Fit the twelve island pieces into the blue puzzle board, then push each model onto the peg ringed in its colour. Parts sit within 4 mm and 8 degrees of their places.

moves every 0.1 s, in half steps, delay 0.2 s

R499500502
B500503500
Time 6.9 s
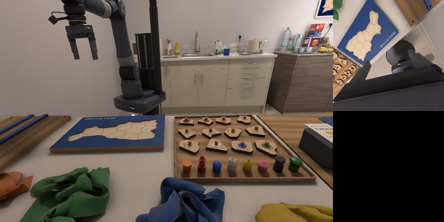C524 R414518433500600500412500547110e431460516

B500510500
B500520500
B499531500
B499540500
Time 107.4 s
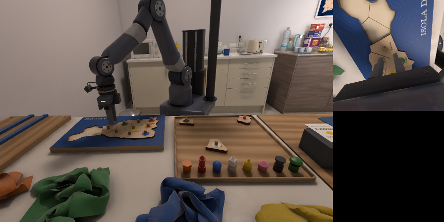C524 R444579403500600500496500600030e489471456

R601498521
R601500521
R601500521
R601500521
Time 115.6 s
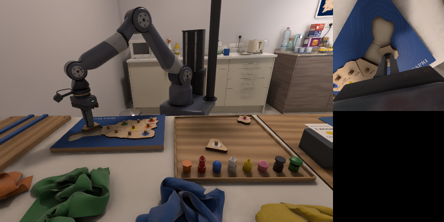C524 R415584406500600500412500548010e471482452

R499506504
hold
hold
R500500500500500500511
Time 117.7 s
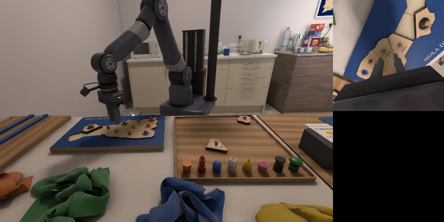C524 R449577397499600500424499565030e490472454

R601498472500522500500
R601498472501522498500
R603498473500524497500
R601500472498524499500
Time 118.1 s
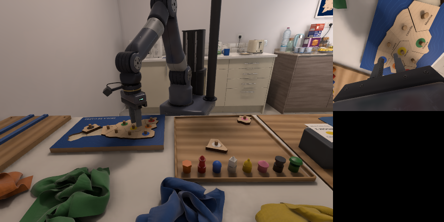C524 R472577390499600500436499577030e500469453

R601500472500522500500
R603500473501522498500
R603500473498522499500
R603502470498524499500
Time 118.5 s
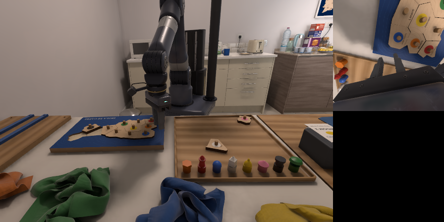C524 R495577385499600500450499587030e509468451

R601504472498524499500
R601504472501522498500
R600504473501520498500
R596508473498520499500
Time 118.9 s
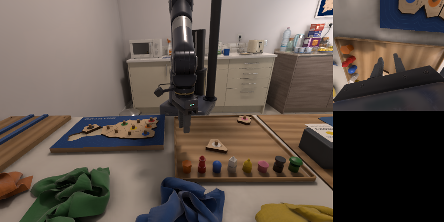C524 R518577378499600500467500594030e517469448

R585512477498514499500
R570514481498508499500
R545514488
R523512495
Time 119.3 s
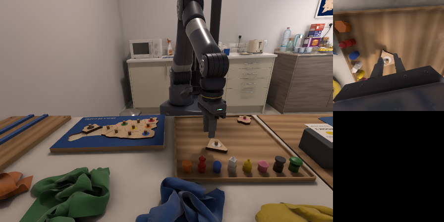C524 R538580373499600500478500598030e526473442

R508508499
hold
hold
hold
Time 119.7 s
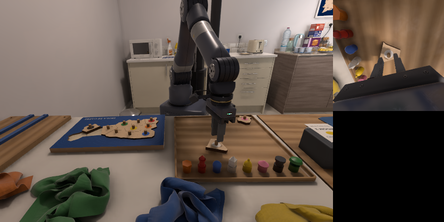C524 R543582372500600500479500598030e529475439

hold
hold
R496498502
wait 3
R499508502
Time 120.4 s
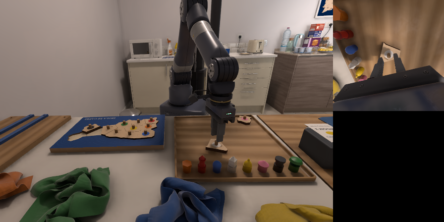C524 R543582372500600500479500598030e529475440

R498518503
R498522503
R498522503500500500492
R499518502
R500510503
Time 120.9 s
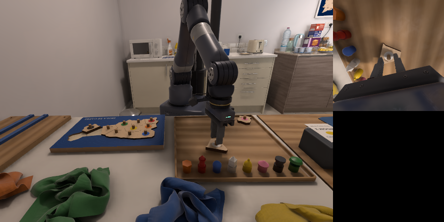C524 R543585372500600500479500598030e529476438

R500504503
hold
hold
R499498502500500500478
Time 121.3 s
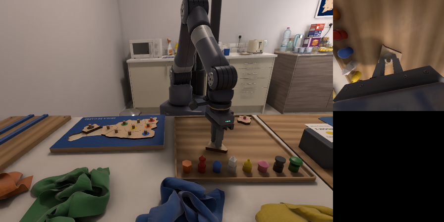C524 R543588372500600500479500598022e530477437

hold
hold
hold
hold
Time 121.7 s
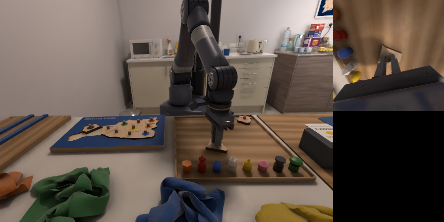C524 R543588372500600500479500598012e530477437

hold
R499484502
R493464503
R475442507500490500500
R453434513500478500500
